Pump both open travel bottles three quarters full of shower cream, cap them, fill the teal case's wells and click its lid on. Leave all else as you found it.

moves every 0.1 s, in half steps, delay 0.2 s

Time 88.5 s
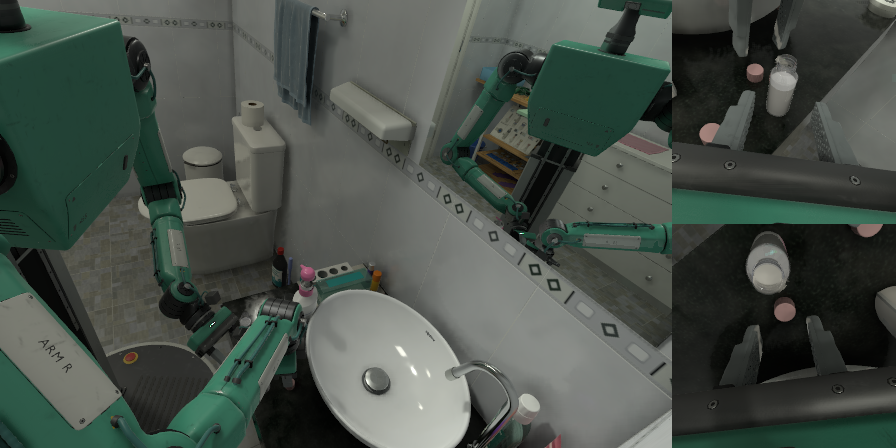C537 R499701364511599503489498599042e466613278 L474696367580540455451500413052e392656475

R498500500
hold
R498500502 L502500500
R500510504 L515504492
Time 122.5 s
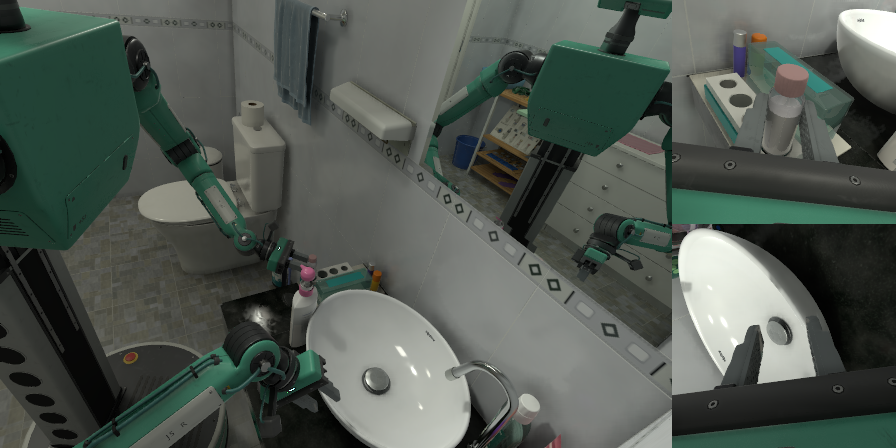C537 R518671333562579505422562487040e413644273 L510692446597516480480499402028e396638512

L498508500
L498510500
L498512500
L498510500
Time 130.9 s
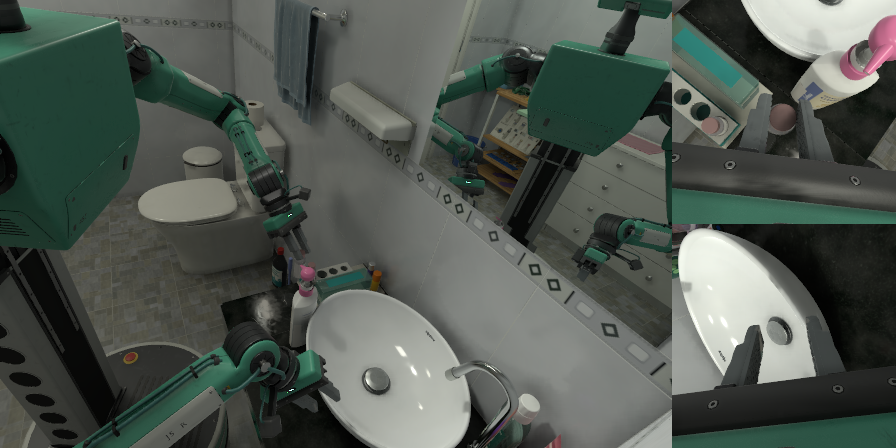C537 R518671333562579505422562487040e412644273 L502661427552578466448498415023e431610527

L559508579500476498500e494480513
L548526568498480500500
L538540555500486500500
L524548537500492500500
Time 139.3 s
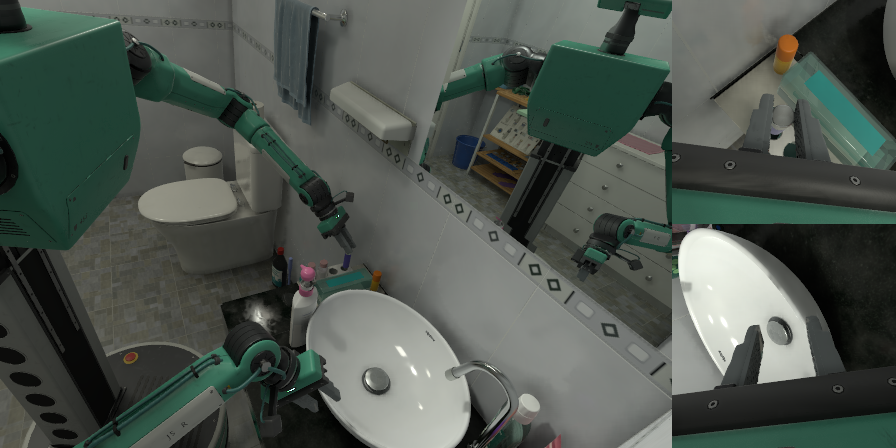C537 R518671333562579505422562487040e412644273 L538682459562572469458497409019e434606527

L496500500
L494504501
L492508503
L494508503
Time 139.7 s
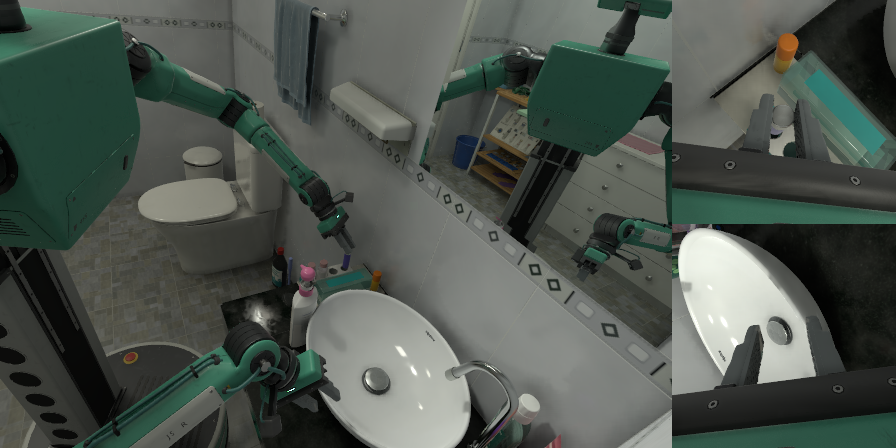C537 R518671333562579505422562487040e412644273 L538683459562572469458497409019e434606527

L496508502
L498508500
L498510500
L498510498
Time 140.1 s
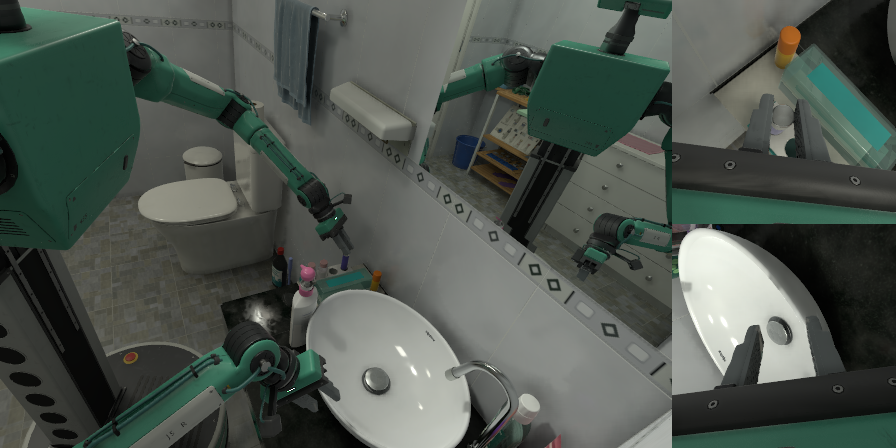C537 R518671333562579505422562487040e412644273 L537685459562572469458497409019e434607527

L498510498
L498510498
L498510500
L498510500
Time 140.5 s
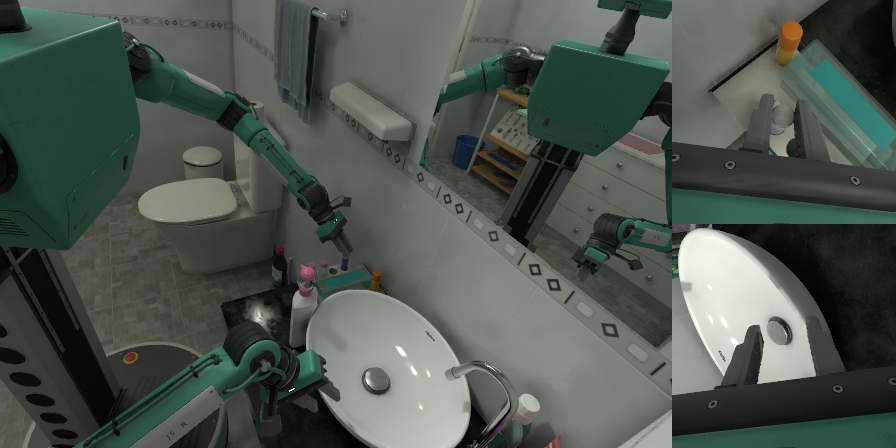C537 R518671333562579505422562487040e412644273 L537687459562572469458497409019e434608526

L498510500
L498510498
L498510498
L498508500
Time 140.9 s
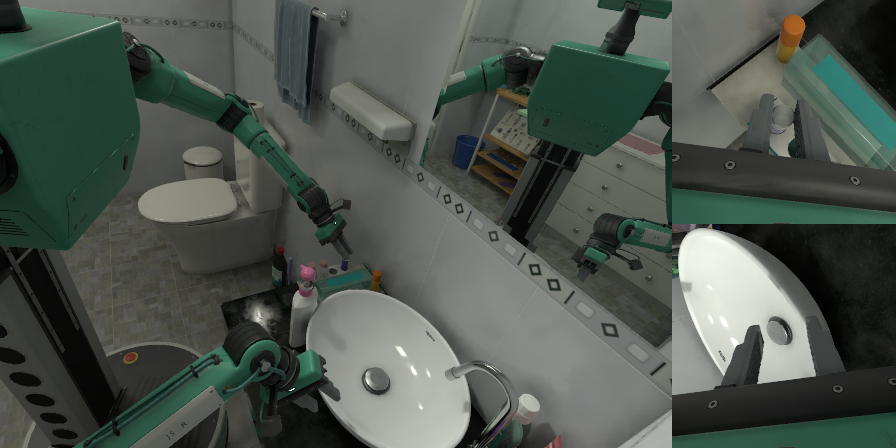C537 R518671333562579505422562487040e412644273 L537690459562572469458497409019e434610525

L498508500
L498508500500500500511
hold
hold
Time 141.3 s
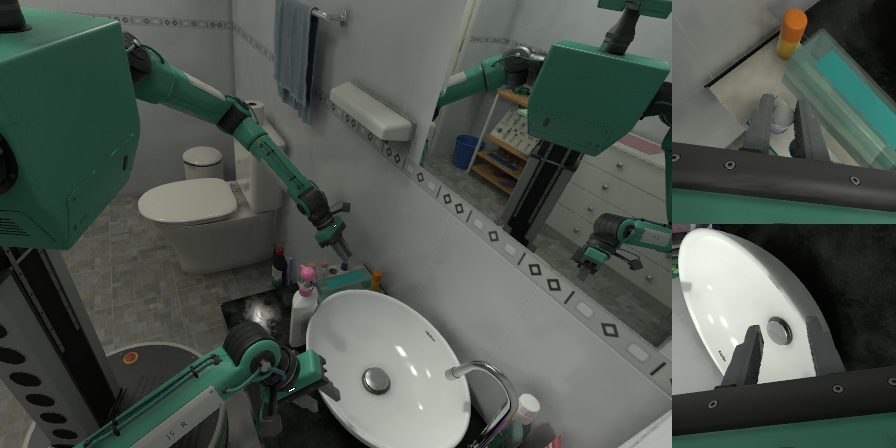C537 R518671333562579505422562487040e412644273 L537692459562572469458497409020e434611524

hold
hold
hold
hold
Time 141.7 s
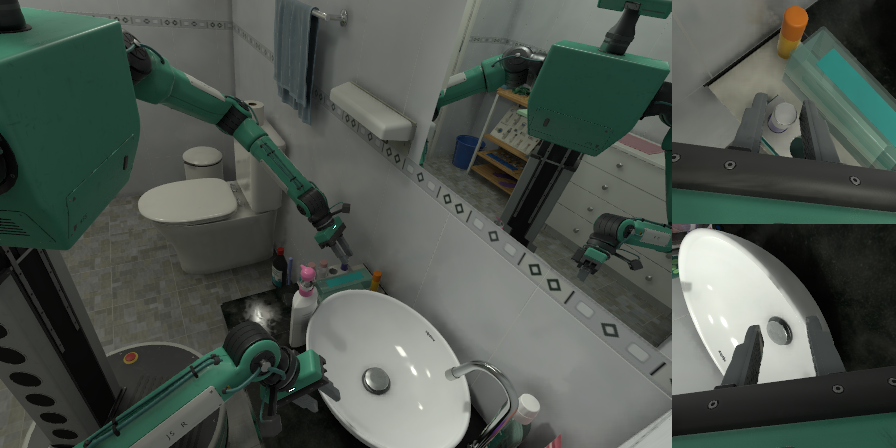C537 R518671333562579505422562487040e412644273 L537693459562572469458497409030e434611524

hold
hold
hold
L494480501
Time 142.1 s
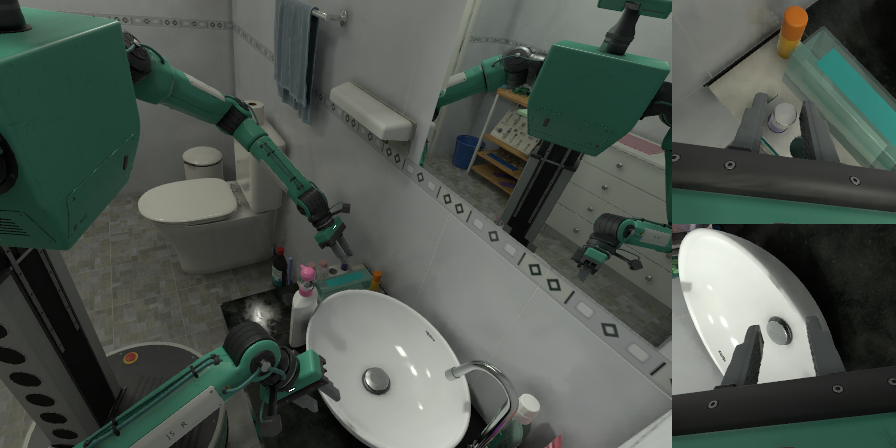C537 R518671333562579505422562487040e412644273 L537693459562572469458497409030e434611524

L490462503
L492452503502494502500
L498452498501486506504
L514454485501476512500e521498488
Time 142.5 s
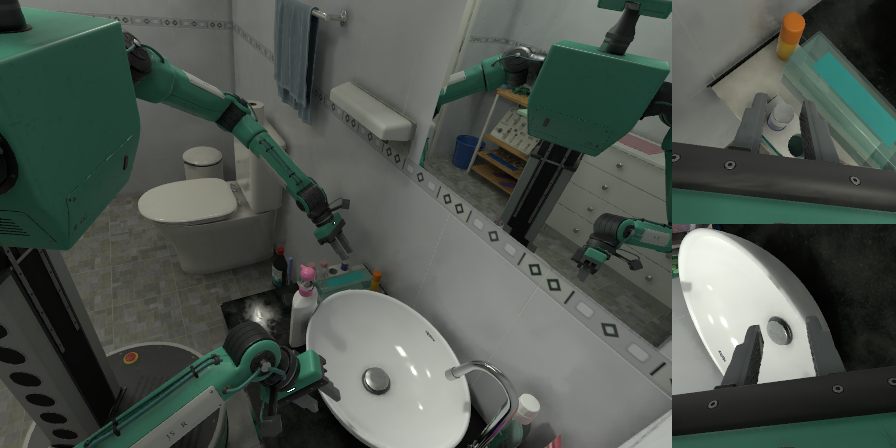C537 R518671333562579505422562487040e412644273 L536688460562572469458497409030e433609526

L533458474502468516504
L553472462504460519500
L563492457504454521500
L569516458504450521500
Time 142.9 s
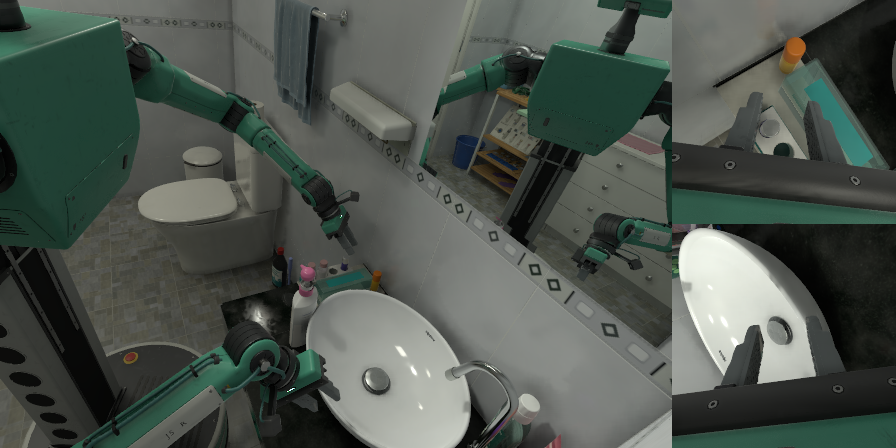C537 R518671333562579504422562487040e412644273 L540680456559578481476495403038e436609524

L566532465506452519500
L549538478505462513500
L531530490503474508500
L512518499502486504500
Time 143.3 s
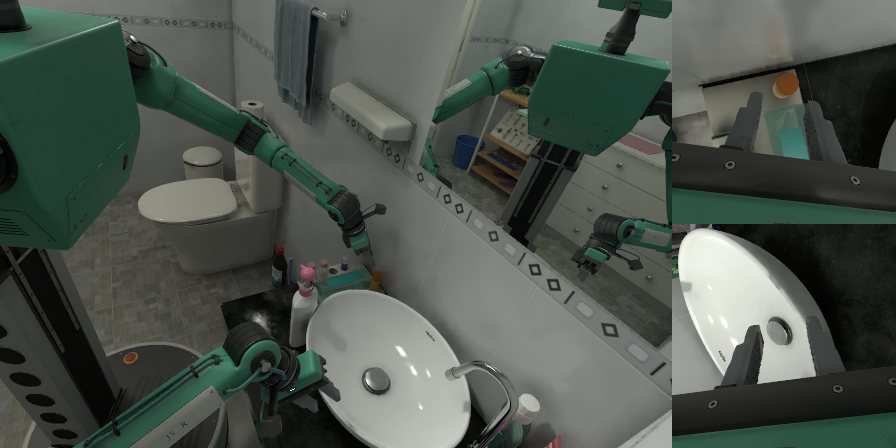C537 R518672333562579505422562487040e412644273 L556685448550587504513497401038e455618501

hold
hold
hold
L508512499
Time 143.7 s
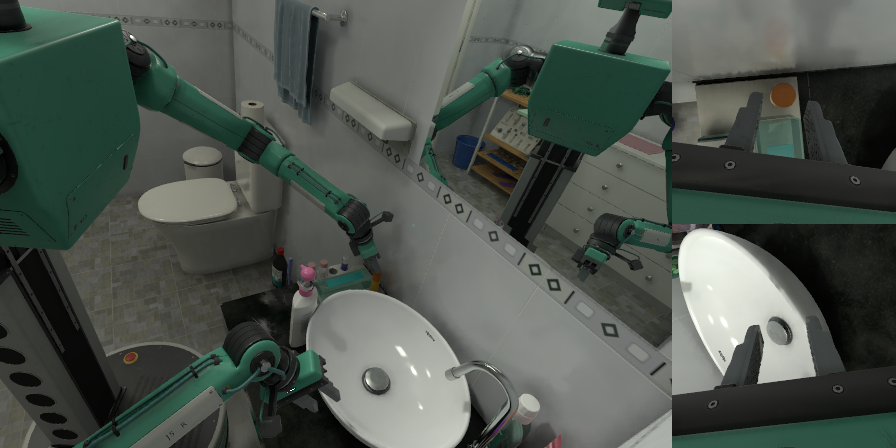C537 R518671333562579505422562487040e412644273 L557687448548588508519498402038e457619497

L516526500
L522534503e519504472
L522534505
L516532504
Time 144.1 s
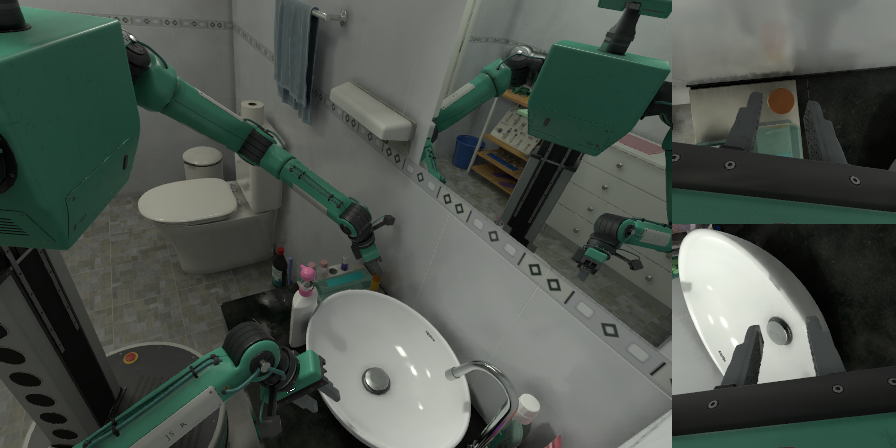C537 R518671333562579505422562487040e412644273 L560691448548588508519498402038e458620495

L506528503
L502516500
hold
hold
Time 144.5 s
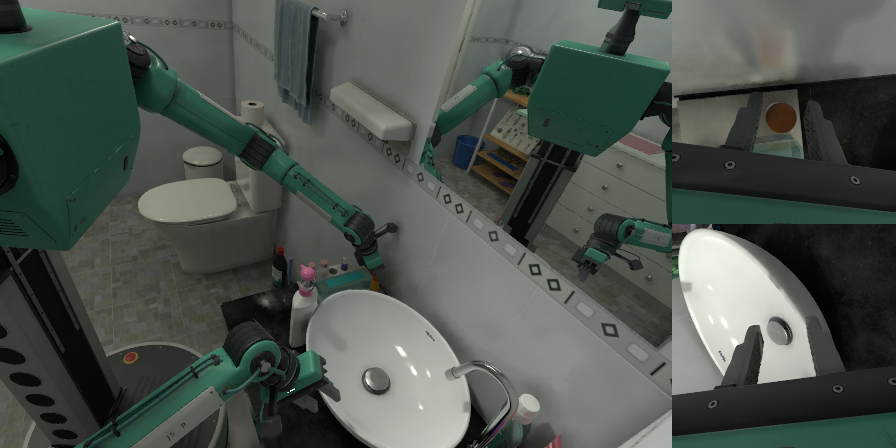C537 R518671333562579505422562487040e412644273 L563697449548588507519498402038e460621490

L498496502500500500484
hold
hold
hold
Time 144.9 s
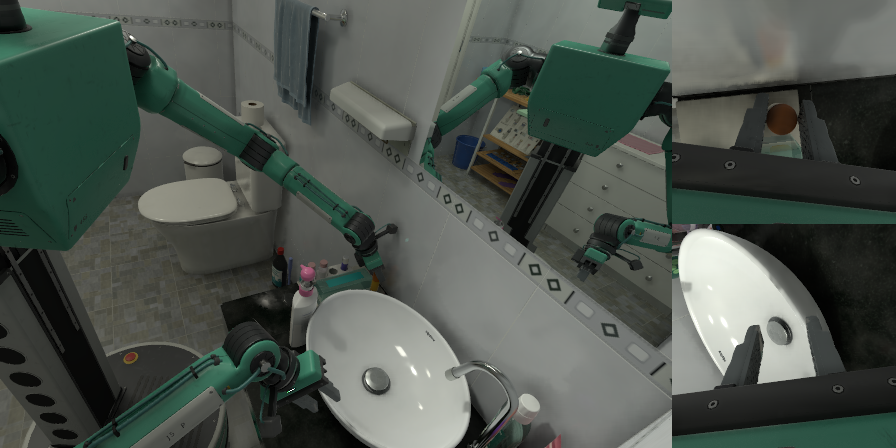C537 R518671333562579505422562487040e412644273 L563698449548588507519498402025e460621490

hold
L498498500500500500496
hold
hold
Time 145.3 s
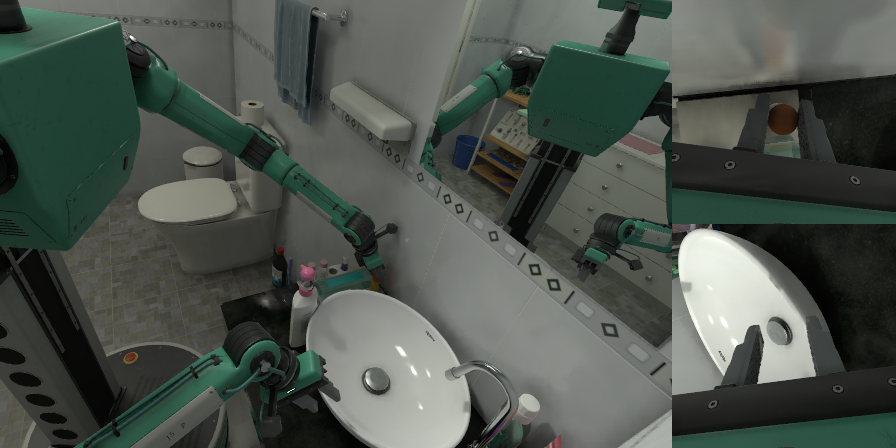C537 R518671333562579505422562487040e412644273 L563698449548588507519498402025e460621490

L498478500
L498454500
L500428500
L498414500
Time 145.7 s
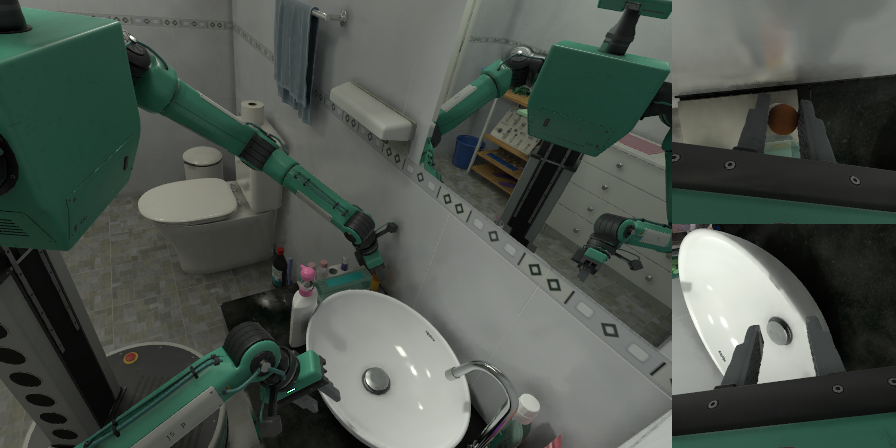C537 R518672333562579505422562487040e412644273 L563695449548588508519498402025e460621490

L500410500e511466525
L496416502
L483432504
L467446508500504500500
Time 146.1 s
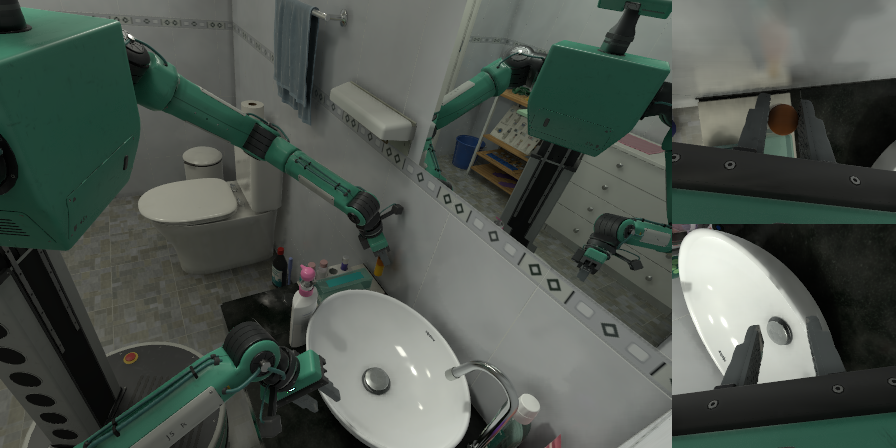C537 R518671333562579505422562487040e412644273 L563678449548588508519498402025e460616496

L440456515500508498500
L415462518498512498500
L399476520498514500500e437484575
L397492520498514500500e435484571
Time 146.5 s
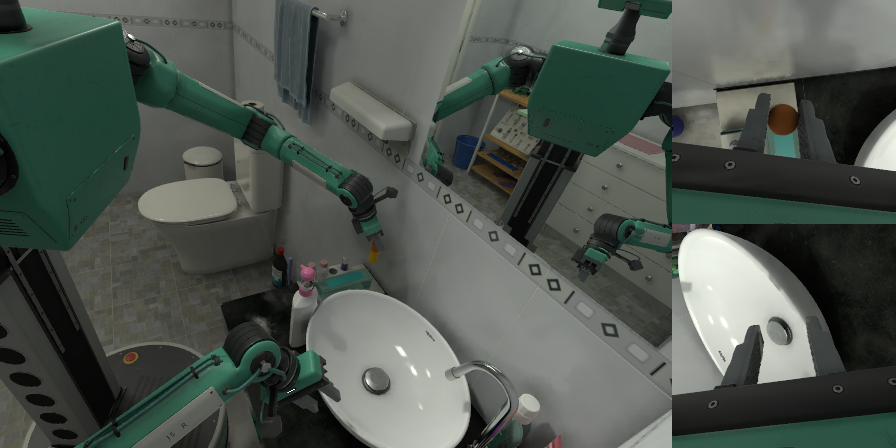C537 R518672333562579505422562487040e412644273 L554668451549587506515498401025e457612505

L410514516498512500500e441492554
L426532512
L453544509500504500500
L473552503
